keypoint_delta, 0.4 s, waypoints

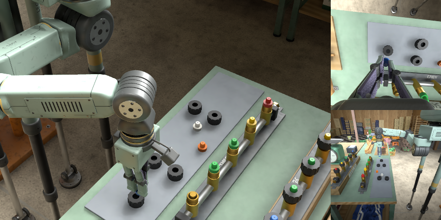R -55 821 641, 0 100 1, 50 0 86, 10. Camera 916, 0 69 72, 100 0 0

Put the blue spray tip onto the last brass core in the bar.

R578471484503500504499500496
